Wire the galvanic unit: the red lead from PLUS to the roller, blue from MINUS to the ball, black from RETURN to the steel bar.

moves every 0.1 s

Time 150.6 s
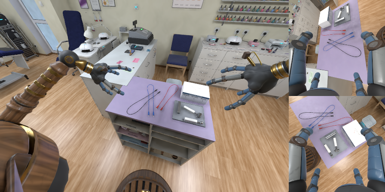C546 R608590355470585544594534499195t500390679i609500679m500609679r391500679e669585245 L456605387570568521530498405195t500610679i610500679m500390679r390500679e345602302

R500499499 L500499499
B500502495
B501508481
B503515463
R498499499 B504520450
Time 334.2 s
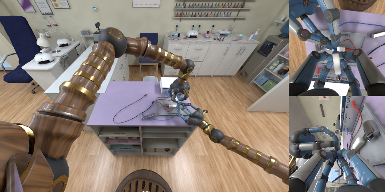C546 R565649372442496581442572462004t500492679i510502678m501515679r487499679e660613235 L559646386500600500436500423023t500522677i520490674m507480675r480506675e466535360

R500499491
R499499493 L499499498500500500500
hold
hold
Lm494523486
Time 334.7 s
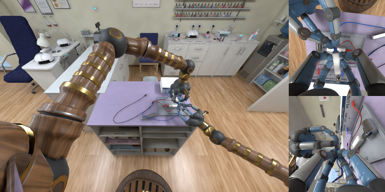C546 R565649371442496582442572462004t500492679i510501678m501515679r488499679e660613233 L560647385500600500435500424023t500522677i520491675m508480675r481506674e466536360

hold
hold
R497499504
R496499510
R497499509
R498499506
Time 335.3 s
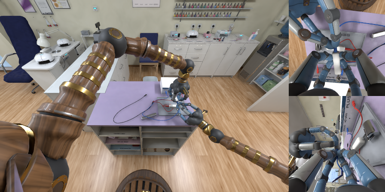C546 R564649373442496581442572462004t500492679i510502678m501515679r488499679e660613235 L559646387500600501436500423023t500522677i520490674m507480675r480506674e466536360

hold
hold
R499498497e499502499
R500499492e500500495
R499499493e500499497
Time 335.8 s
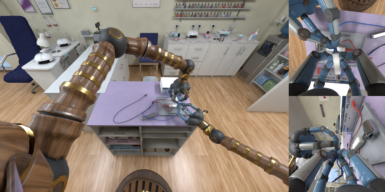C546 R565649372442496581442572462003t500492679i509501678m501515679r488499679e660613234 L560647386500600500436500423023t500522677i520491675m507480675r481506674e466536360

Rt500509495i488499494m499485492r513501493e500499501
hold
hold
Rt500507495i491499494m499487493r511501493
Rt500497498i501499497m499497496r501501497
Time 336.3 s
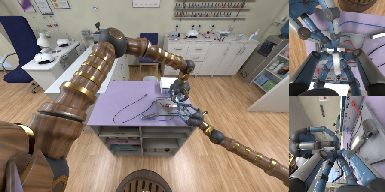C546 R565649371442496581442572462004t500491679i510501679m501515680r487499679e660613233 L560647386500600500436500424023t500522677i520491675m507480675r481506674e466536360

Rt500486500i513499500m499508499r490501499
Rt500483501i517500501m499512499r486501500
Rt500485501i516500502m499513501r485501502
Rt500493500i508500501m500508501r492501501
Rm500503501
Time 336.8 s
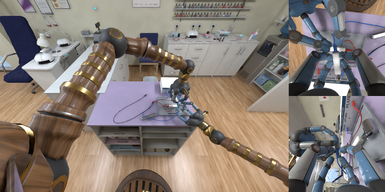C546 R565649371442496581442572462035t500473679i527500679m500527679r473500679e660613233 L560647386500600500436500423023t500522677i520491675m507480675r481506674e466536360

hold
Lm493523486r522491486
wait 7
R500499499
R501499498
R504500495
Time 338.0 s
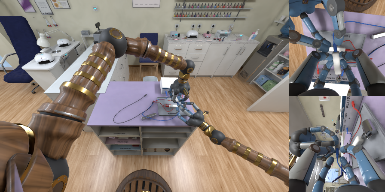C546 R565649371442496581442572462035t500473679i527500679m500528679r473500679e660612233 L560647386500600500436500423023t500522677i520491675m507480675r481507674e466536360

R509500492
R517499488e509478498
R526499483e512469495
R533492481e514459493
R536480482e513454490
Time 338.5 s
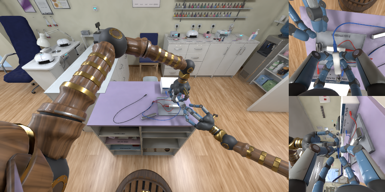C546 R579647363442496582442572462035t500473679i527500679m500528679r473500679e665598229 L560647386500600500436500423023t500522677i520491675m507480675r481507674e466536360

R535478485e511453494 L498499498500501500500
R533486490e508461499 L497501496500502500500
R526493494e504476502 L496503494500507500500
R515496497e502488503 L496504492500516500500
R506497499e501495503 L496504491500524500500
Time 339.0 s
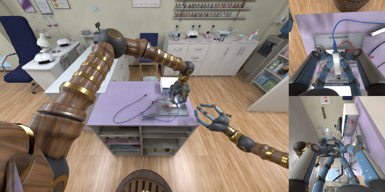C546 R593641359442497581442572462035t500473679i527500679m500528679r473500679e669580226 L559648384500600500426500433023t500522677i520491675m507480675r481507674e465536361

R501498499e500500503 L495504491500530500500
Re500501503 L495504491500533500500
L496504490500534500500
L496505491500534500500e497510503
L496506491500535500500e497510503
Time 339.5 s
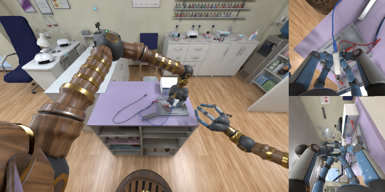C546 R594641359442496581442572462035t500473679i527500679m500528679r473500679e669580226 L557652378500600500400500496023t500522677i520491675m507480675r481507674e462540362

L496506491500535499500e497510503
L496506492500534500500e498512503
L496507492500534500500e498513503
L497507493500534500500e499511502
L497510493500532500500t500483490m492523485e500512502
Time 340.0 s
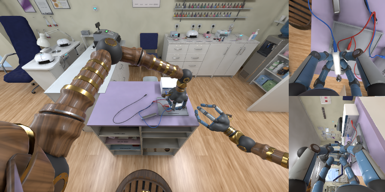C546 R594641359442496581442572462035t500473679i527500679m500528679r473500679e669580226 L556656375500600500420500559023t500522677i520491675m507480675r481507674e459545364

L497514493500529500500e501513502
L497517494500521500500
L497518496
L498516497
L499511499500500499500
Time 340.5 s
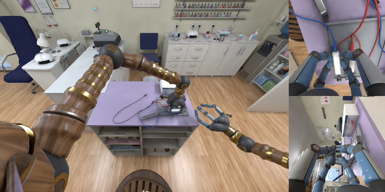C546 R594641359442496581442572462035t500473679i527500679m500528679r473500679e669580226 L555665373500600499437500577023t500522677i520491674m507480675r480507674e459552365

L499506499
L498503499
Lt500491496i488504494m496512494r512496494
Lt500501500i500500501m500501500r501500500
L498502499500500500500i501501500m500499500r499500500
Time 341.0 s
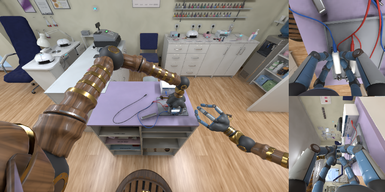C546 R594641359442496581442572462035t500473679i527500679m500528679r473500679e669580226 L555667373500600500437500578026t500523677i521489675m507478676r480507675e459553365

L498502499t500502500i502501500m500499499r498500500
Lt500502500i502502499m499499499r497499500
Lt500503500i502502500m499499499r496499500
Lt500508501i508504502m496493502r490496503
Li511508504m495490503r487495504
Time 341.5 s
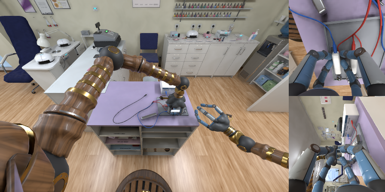C546 R594641359442496581442572462035t500473679i527500679m500528679r473500679e669580226 L555667373500600500437500578037t500530678i527491676m505473676r474505676e459554365

Li512510504m494490503r486494505
Li506507503m496495502r488494504
Li505506502m497497502r491495503
Lt500501500
Li504504501r501500500
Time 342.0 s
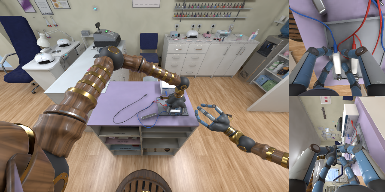C546 R594641359442496581442572462035t500473679i527500679m500528679r473500679e669580226 L555667373500600499437501578046t500533678i534500678m500467679r460497680e459554365

Li503503501m498498501r505502498
Lr505503498
Lr504502499
L498500500r503501500
L498498500
